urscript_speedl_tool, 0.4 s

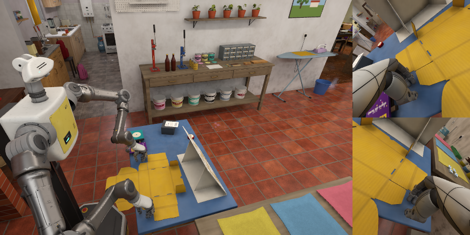R -179 1023 624, -18 98 -4, 98 18 8, 20, tips 16 33 134, 24 68 135, 6 69 135, -11 69 131. L -266 1022 1023, -17 98 -3, -93 -17 -34, 20, tips 16 -32 134, 25 -68 135, 6 -69 135, -11 -69 131. Base. Camera 1821, 0 54 84, 100 0 0

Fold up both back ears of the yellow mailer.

speedl(in_tool([0.015, 0.006, -0.003, -0.01, -0.01, 0.05]), a=5) # right
rq_move(205) # right
set_thumb([0.000, 0.000, 0.000]) # right
set_index([0.003, 0.002, -0.001]) # right
set_middle([0.000, 0.000, 0.000]) # right
set_ring([0.000, 0.000, 0.000]) # right
speedl(in_tool([0.025, -0.018, -0.006, 0.00, 0.00, 0.02]), a=5) # left
rq_move(206) # left
set_thumb([0.000, 0.000, 0.000]) # left
set_index([0.000, 0.000, 0.000]) # left
set_middle([0.000, 0.000, 0.000]) # left
set_ring([0.000, 0.000, 0.000]) # left
set_base([0.000, 0.000, 0.000])
